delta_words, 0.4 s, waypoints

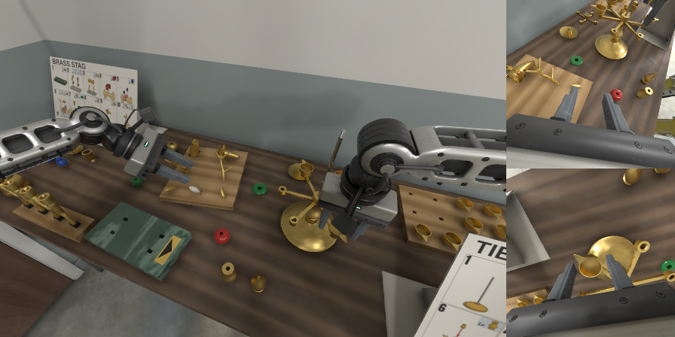R 173 383 212, 0 100 0, -91 0 41, 51. L -167 369 359, 75 66 4, 5 0 -100, 42. Base. Head 8 45. Camera 527, 0 71 71, 100 0 0

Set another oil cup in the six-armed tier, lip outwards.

R right 2 up 10 open 5 B500500500
